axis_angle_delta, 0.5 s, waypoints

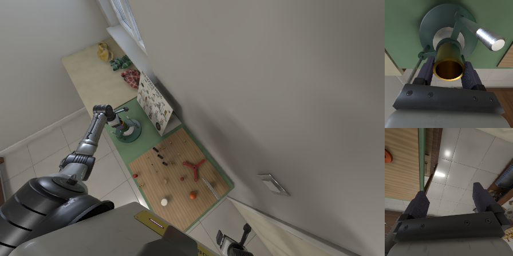R 50 -250 203, 0 0 -100, 0 -100 0, 94. L 301 642 148, 0 0 -100, -59 -81 0, 58. Base. Head 27 68. Camera 211 26 960, 33 17 -93, 46 -89 0

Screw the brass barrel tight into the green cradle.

right position: 0.0 0.0 0.0
left position: 0.0 0.0 0.0; rotation: -0.01 0.00 -1.00 63.5; gripper: 4.7
